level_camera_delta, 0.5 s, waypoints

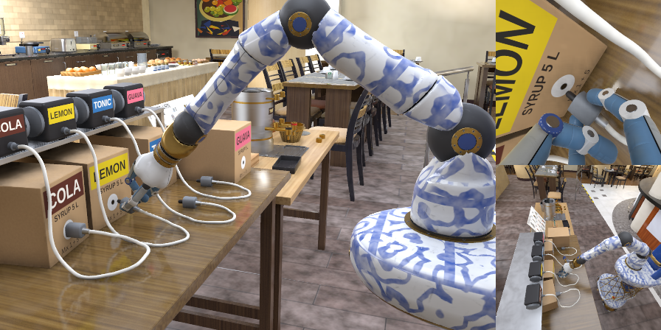R -278 389 1060, -63 73 25, 68 68 -28, 32, tips 0 29 102, 20 9 150, -19 8 150. Base. Camera 1252, 0 28 96, 100 0 0

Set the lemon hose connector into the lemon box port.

R500499499500499500485t500500500i490499497m510499497 B500500500
